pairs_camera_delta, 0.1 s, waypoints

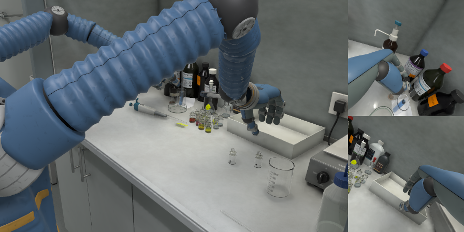R 317 23 1222, 28 72 63, 61 -64 46, 42, tips 26 36 199, 37 105 200, 7 105 200, -22 105 194. L -2 -167 1660, 61 31 73, 70 22 -68, 5, tips 26 -54 197, 29 -99 199, 11 -71 102, -19 -69 90. Camera 595, 1 -92 -39

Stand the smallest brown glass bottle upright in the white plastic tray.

R: position x=+41 y=-86 z=-97 rotation rx=+0.0 ry=+0.1 rz=-0.3 grip=-8 thumb thumb_x=+0 thumb_y=+9 thumb_z=+0 index index_x=+0 index_y=+0 index_z=+0 middle middle_x=+0 middle_y=+0 middle_z=+0 ring ring_x=+0 ring_y=+0 ring_z=+0 | L: position x=-36 y=-59 z=-65 rotation rx=-0.2 ry=-0.2 rz=+0.1 grip=-5 thumb thumb_x=+4 thumb_y=-18 thumb_z=-6 index index_x=+3 index_y=+20 index_z=-7 middle middle_x=+0 middle_y=+0 middle_z=+0 ring ring_x=+0 ring_y=+0 ring_z=+0
